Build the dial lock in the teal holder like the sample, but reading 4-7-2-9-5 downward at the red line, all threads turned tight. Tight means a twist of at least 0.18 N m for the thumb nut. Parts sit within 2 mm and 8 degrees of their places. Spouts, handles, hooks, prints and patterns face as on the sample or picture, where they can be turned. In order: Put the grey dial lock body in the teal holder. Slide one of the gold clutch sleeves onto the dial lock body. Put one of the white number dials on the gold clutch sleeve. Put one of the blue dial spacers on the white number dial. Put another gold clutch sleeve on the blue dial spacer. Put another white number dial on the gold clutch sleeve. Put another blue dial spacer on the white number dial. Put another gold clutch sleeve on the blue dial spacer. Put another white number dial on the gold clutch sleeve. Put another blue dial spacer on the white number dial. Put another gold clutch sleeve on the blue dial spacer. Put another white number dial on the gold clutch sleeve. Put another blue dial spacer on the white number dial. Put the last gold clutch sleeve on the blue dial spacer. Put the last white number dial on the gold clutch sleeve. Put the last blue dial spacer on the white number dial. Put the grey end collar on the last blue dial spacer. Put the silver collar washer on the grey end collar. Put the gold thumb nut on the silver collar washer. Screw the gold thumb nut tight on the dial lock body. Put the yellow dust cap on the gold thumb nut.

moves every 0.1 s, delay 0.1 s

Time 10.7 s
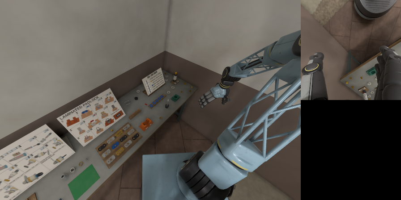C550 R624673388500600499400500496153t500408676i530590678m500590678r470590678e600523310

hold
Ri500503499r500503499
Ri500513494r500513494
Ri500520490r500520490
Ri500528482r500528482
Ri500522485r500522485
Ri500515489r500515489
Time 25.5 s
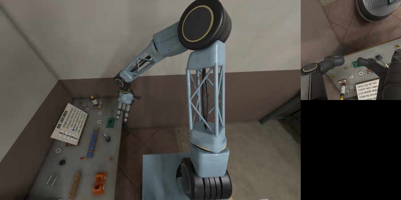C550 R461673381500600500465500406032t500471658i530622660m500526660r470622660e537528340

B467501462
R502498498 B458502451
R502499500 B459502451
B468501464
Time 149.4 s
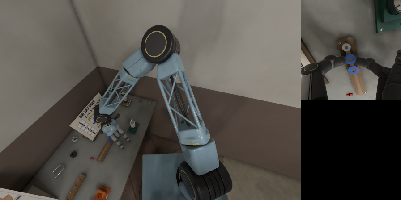C550 R432700338500600500580500440026t500474658i530625657m500523660r470623659e509546352

Rt500501499i500497503m500496498r500499500
Rt500503498i500493506m500493497r500496504
Rt500502499i500493506m500496498r500494505
R501498500t500503499i500494505m500495499
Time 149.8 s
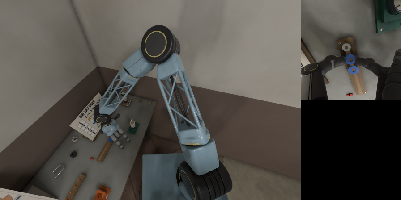C550 R432700338500600500580500440026t500473658i530621661m500522660r470619662e509546352

R501489500500501500500i500494504m500495498r500497502
R501477500i500494504r500496503
R502462501500502500500i500494504r500495503
R506452502500504500500t500504498i500493505r500494504
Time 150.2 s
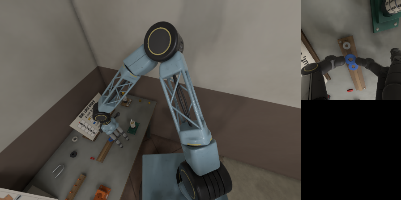C550 R433694338500600500580500439025t500473658i530613666m500522660r470615665e512544350

R514446505500505500500i500492505m500494498r500494504
R522446508500506500500t500505498i500492505m500493497r500492505
R531454513499506500500i500494504r500492505
R538463516499506500500i500494503r500493504
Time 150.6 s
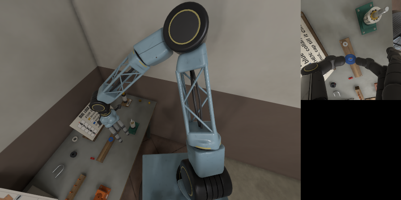C550 R439672341500600501575501433025t500474658i530605672m500522660r470607670e526531341

R545475519499506499500r500494503
R548485520500506499500m500493498
R544496518500505499500i500496502m500494498r500496502
R536503515i500495502r500496502
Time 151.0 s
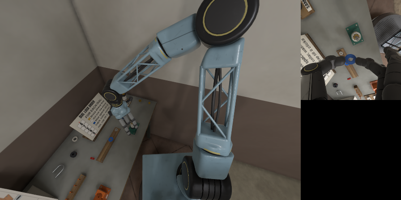C550 R457663348500600501569501427025t500474658i530599674m500522660r470600674e544522332

R523507510500502499500t500504498r500496502
R512509505i500499500r500498501
R505508501i500502499m500495498r500500499
Ri500504498r500502499
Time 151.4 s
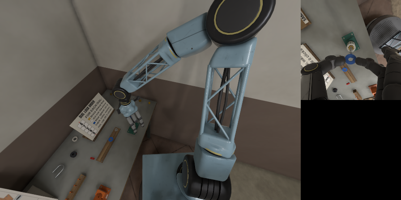C550 R466666351500600500567500426025t500474658i530595676m500522660r470596676e550520330

Ri500504498r500503498
Rt500503499i500504498r500504498
Rr500503498
R502504502500498501500i500503499r500503499
R504509504500496501500
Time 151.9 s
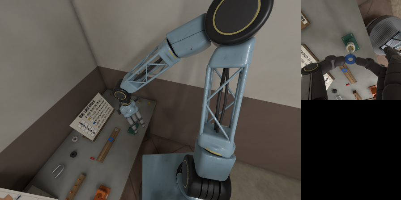C550 R466667351501600500567500426025t500474658i530600674m500522660r470600674e550521331

R505513504500496501500i500502499m500496498r500502499
R502515502r500501499
R501516500
R500517500i500502499r500502499
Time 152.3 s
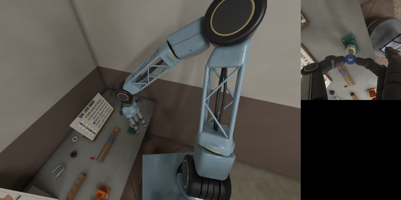C550 R467671353499600500570501429025t500474658i530602673m500522660r470602673e550523334

R500517500
R500517499
R500515500
R500513500i500501499m500496499r500501500
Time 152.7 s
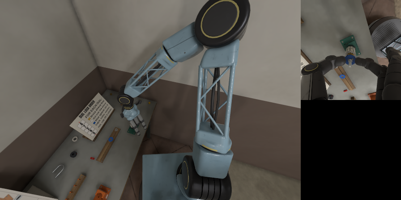C550 R467679353499600500570501429023t500474658i530604672m500521660r470604672e547526339

R500508500r500501499
Ri500502499r500501499
R500500500i500502499m500497499r500502499
Rt500502499i500504498m500498499r500504498
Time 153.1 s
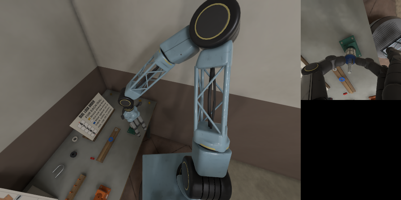C550 R467682353499600500570501429023t500474658i530606671m500521660r470605671e545528341

Rt500501499i500505497r500505497
Ri500506496m500499499r500505497
Ri500501499m500499500r500501499
R500501500t500500501i500496502m500500501r500497502
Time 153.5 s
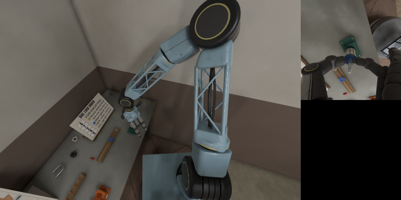C550 R467682353499600500570501429023t500475658i530611668m500521660r470611668e545528341

Rt500499500m500501500
R500499500t500498500i500497502
R500490500t500498500m500501499
R500479500t500497500m500502500
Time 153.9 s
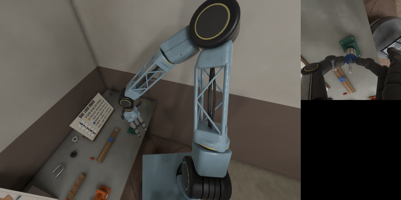C550 R467682353499600500570501429025t500474658i530607670m500522660r470607670e545528341

R500465500501507500500m500504500
R500455501501516499500i500503498m500504500r500503498
R495454506500530498500i500510493r500510493
R490461513500543497500i500513491m500501500r500513490
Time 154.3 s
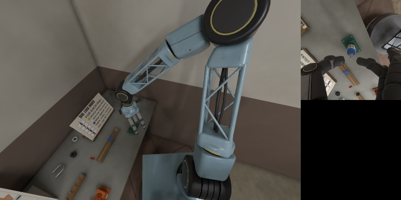C550 R467667353500600502559501419031t500472658i530608669m500526660r470608670e549521331

R485473520500550496500i500512491r500513490
R482485524499552496500i500509493r500509493
R481494527499552497500i500506495r500506496
R481499528499553497500t500501500
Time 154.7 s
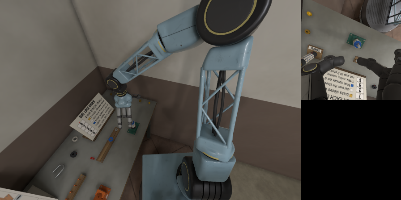C550 R461657362505600499491499400032t500471658i530621659m500526660r470623658e542517323

R482500526498553497500i500502498r500501499
R483500526498553498500
R485500525497553498500
R485499523497553499500r500503497
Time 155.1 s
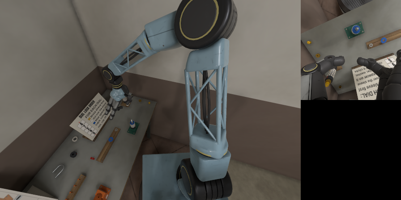C550 R454657372506599491424499435032t500472658i530624657m500526660r470623659e532521329

R485500523497554500500r500503497
R485500523497554500500
R486500523497553501500
R486500522497553502500
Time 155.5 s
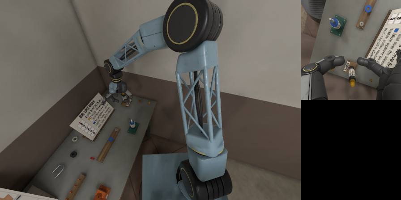C550 R448657382497599485400498507031t500472658i530624657m500526660r470622659e526524332

R486500521498553503500
R486499521498553503500
R486500520499552503500
R487500520499551503500
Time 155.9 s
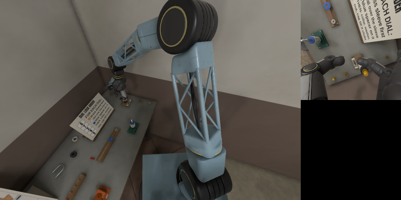C550 R442657391484598489433497574031t500472658i530624657m500526660r470622659e522525332

R486499518500548504500
R487499518501545503500
R487500517502543503500
R487500516502541503500
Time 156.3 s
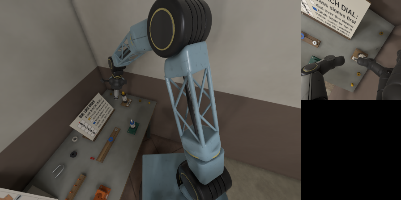C550 R436657399477597503495496600031t500472658i530624657m500526660r470622659e515523327

R487500515502539502500
R488500515502538502500
R487501515502536502500
R487500515503535501500
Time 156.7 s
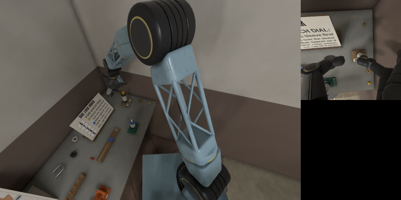C550 R431657406479596517550495586031t500472658i530624657m500526660r470622659e505523320

R487500516503534500500
R485500516503535500500
R485500518503535500500
R484500519503536500500
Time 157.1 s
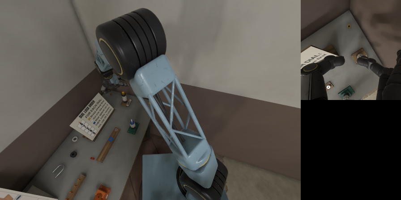C550 R425657414490595528586494551031t500472658i530624657m500526660r470622659e489528314

R482501521503537500500
R480502524503539499500
R478506528503535499500e457545508
R475514533503524499500e468547523
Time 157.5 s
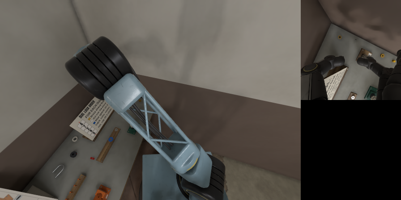C550 R418657423507594532600493500031t500472658i530624657m500526660r470622659e470541310

R475523539502513499500e475551533
R476537536501505500500e479553533
R479549530
R486557522
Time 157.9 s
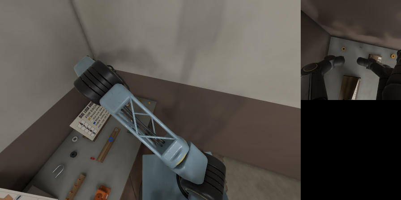C550 R409668438514594532598491481031t500472658i530624657m500526660r470622659e458562322

R491558515
R495552507
R498541503
R499527501
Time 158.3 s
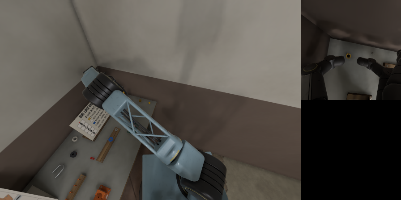C550 R405692443514594532598491482031t500472658i530624657m500526660r470622659e452582331

R500518500
R500509500
hold
R501499500
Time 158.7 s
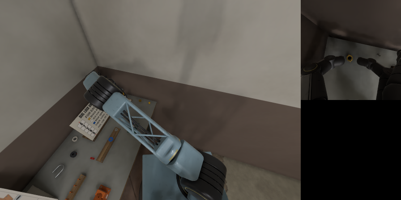C550 R405697443514594533598492482031t500472658i530624657m500526660r470622659e452585331

hold
hold
hold
R500504500t500503500m500496500r500503497
R500508500t500505500m500495500
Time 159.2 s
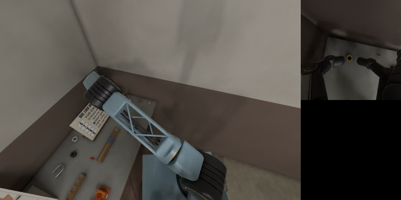C550 R405697443513594533598492482031t500472658i530624657m500526660r470622659e452584331

R500510500m500495500
R500508500t500504500m500496500r500503497
R500506500t500500499i500499501m500497499r500503498
R500505500t500499500i500501500m500499500r500503497
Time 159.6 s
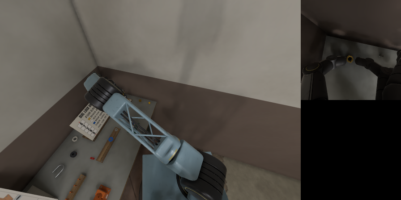C550 R404701443514594533598492482021t500477658i530624657m500520660r470622660e451587332

R500503500m500499500
Rt500501500i500498502m500497499r500500499
Ri500499501m500501500r500501499
Rt500502500m500501500
Rt500502500i500501499m500499501
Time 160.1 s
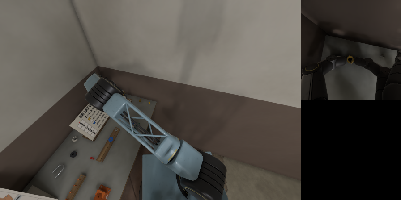C550 R404702443513594533598492482020t500476658i530624658m500519660r470624657e451587332

Rt500505500m500495500
Rt500505500m500495500
Rt500505500m500495500
Rt500501500m500499500
Rt500500499i500499501m500497498r500499501
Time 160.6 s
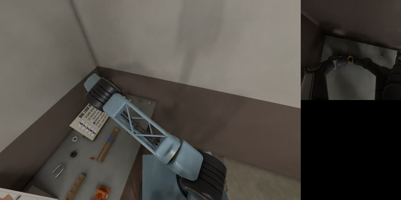C550 R404702443513594533598492482013t500481658i530625657m500516661r470625657e451587332

Rt500502498i500494505m500494496r500494505
Ri500493506r500493506
R500498500t500504498i500493506m500493497r500492506
R500488500i500492506m500492497r500492506
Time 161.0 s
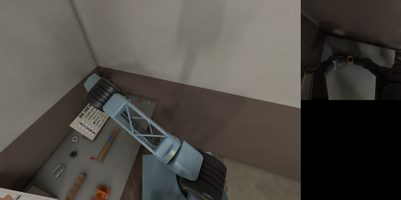C550 R404702443513594533598492482013t500480658i530620660m500516660r470620660e451587332

R501475500i500492506m500492496r500492506
R501458500t500505497i500492506m500492496r500492505
R501447499i500492505r500492505
R503441495i500492505r500492505
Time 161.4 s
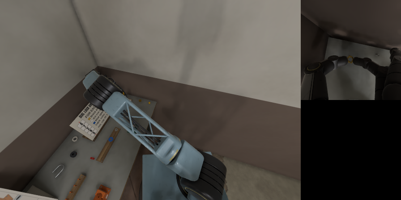C550 R405693443513593533598492482012t500480658i530612667m500515660r470611667e452582331

R508440488i500493504r500492505
R516445477i500493504r500492505
R524453467i500494503r500491504
R530466458499498500500
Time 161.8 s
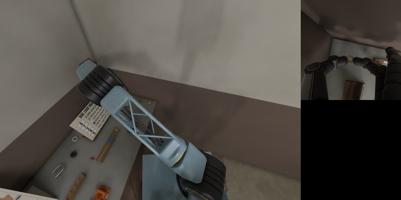C550 R408669439513593533598493483012t500480658i530603673m500515660r470602673e457565323

R534477454498495499500i500496502r500495502
R536487452498490499500
R535492452498486500500i500496501
R536496451497483500500
